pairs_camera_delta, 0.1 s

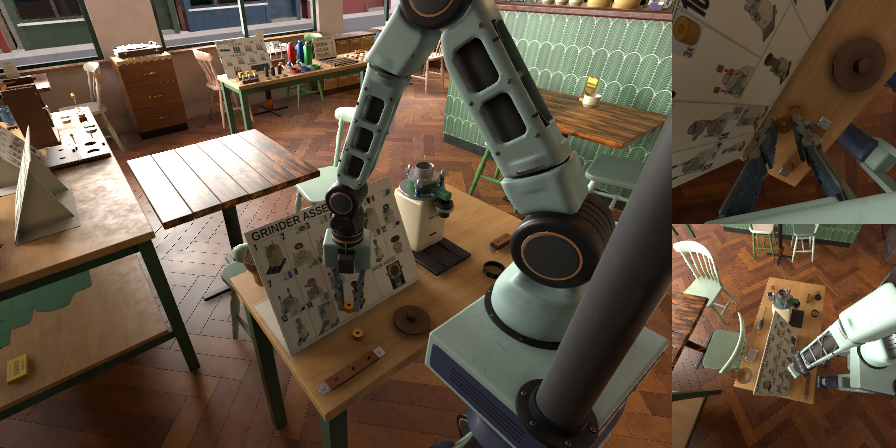R 30 176 857, 3 83 56, 99 4 -12, 23. Base. Camera 734, -3 -82 -57

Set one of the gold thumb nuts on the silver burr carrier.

position x=+23 y=-46 z=+10 rotation rx=+0.1 ry=-1.2 rz=-1.0 grip=-9 | base forward=+0 left=+0 turn_left=+0.0
